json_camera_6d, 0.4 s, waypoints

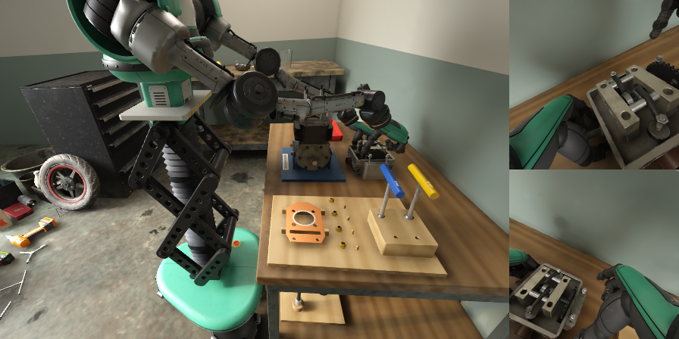R 412 -61 770, 7 67 74, 100 0 -10, 72, tips 15 -12 123, 15 105 124, 7 44 74, -10 40 66, -22 39 59. L 439 -60 966, 0 97 24, -99 -3 15, 28, tips 16 -18 124, 16 -79 125, 6 -44 74, -10 -40 65, -21 -39 59. Base. Camera 1242, -6 -86 -51
{"right": {"position": [0.412, -0.061, 0.770], "rotation": [0.067, -0.745, 0.664, 0.995, 0.002, -0.098], "gripper": 0.072, "thumb": [0.015, -0.012, 0.123], "index": [0.015, 0.105, 0.124], "middle": [0.007, 0.044, 0.074], "ring": [-0.010, 0.040, 0.066], "little": [-0.022, 0.039, 0.059]}, "left": {"position": [0.439, -0.060, 0.966], "rotation": [-0.155, 0.237, -0.959, -0.988, -0.034, 0.151], "gripper": 0.028, "thumb": [0.016, -0.018, 0.124], "index": [0.016, -0.079, 0.125], "middle": [0.006, -0.044, 0.074], "ring": [-0.010, -0.040, 0.065], "little": [-0.021, -0.039, 0.059]}, "base": [0.000, 0.000, 0.000]}

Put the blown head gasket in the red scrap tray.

{"right": {"position": [0.412, -0.062, 0.769], "rotation": [0.067, -0.744, 0.664, 0.995, 0.002, -0.098], "gripper": 0.072, "thumb": [0.015, -0.013, 0.123], "index": [0.015, 0.105, 0.124], "middle": [0.007, 0.044, 0.074], "ring": [-0.010, 0.040, 0.066], "little": [-0.021, 0.039, 0.059]}, "left": {"position": [0.439, -0.061, 0.968], "rotation": [-0.154, 0.235, -0.960, -0.988, -0.034, 0.150], "gripper": 0.033, "thumb": [0.015, -0.013, 0.124], "index": [0.015, -0.080, 0.125], "middle": [0.006, -0.044, 0.075], "ring": [-0.010, -0.040, 0.066], "little": [-0.021, -0.039, 0.060]}, "base": [0.000, 0.000, 0.000]}
